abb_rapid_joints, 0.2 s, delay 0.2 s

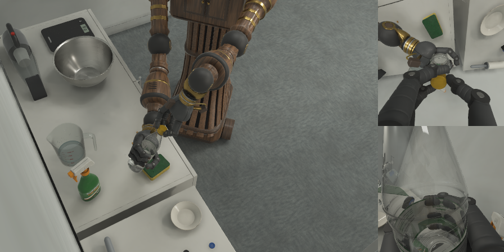R joints 47 -15 35 3 25 50, 892 -36 212, 95 11 29, -2 -91 41, 0, tips 0 -30 142, 23 -17 122, 0 -17 122, -23 -17 121. L joints 79 -11 38 17 -95 -135, 803 23 307, 28 -38 -88, 86 50 6, 22, tips 0 17 144, 23 5 138, 0 -23 147, -23 -14 146. Torso joints 716. Camera 1575 248 1473, -57 -11 -82, -26 96 6
T_ROB_R: MoveAbsJ [47.1,-15.4,35.0,3.4,24.5,50.4], vmax, fine, tool0;
T_ROB_R: g_MoveTo 0.0;
T_ROB_R: Set_thumb [0.0,-30.2,141.7];
T_ROB_R: Set_index [23.0,-17.1,121.8];
T_ROB_R: Set_middle [0.0,-16.9,121.7];
T_ROB_R: Set_ring [-23.0,-17.1,121.4];
T_ROB_L: MoveAbsJ [78.7,-11.1,37.6,16.6,-94.8,-135.5], vmax, fine, tool0;
T_ROB_L: g_MoveTo 22.3;
T_ROB_L: Set_thumb [0.0,16.9,144.0];
T_ROB_L: Set_index [23.0,5.3,138.3];
T_ROB_L: Set_middle [0.0,-23.1,147.4];
T_ROB_L: Set_ring [-23.0,-14.2,146.0];
Set_torso [715.5];

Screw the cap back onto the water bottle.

T_ROB_R: MoveAbsJ [46.9,-15.4,35.7,3.0,23.7,51.0], vmax, fine, tool0;
T_ROB_R: Set_thumb [0.0,-26.0,141.6];
T_ROB_R: Set_index [23.0,-23.0,114.6];
T_ROB_R: Set_middle [0.0,-22.9,114.6];
T_ROB_R: Set_ring [-23.0,-22.8,114.6];
T_ROB_L: MoveAbsJ [79.3,-11.2,36.5,16.2,-94.2,-150.9], vmax, fine, tool0;
T_ROB_L: g_MoveTo 7.5;
T_ROB_L: Set_thumb [0.0,-15.7,125.1];
T_ROB_L: Set_index [23.0,5.7,138.1];
T_ROB_L: Set_middle [0.0,8.0,134.4];
T_ROB_L: Set_ring [-23.0,7.7,136.1];
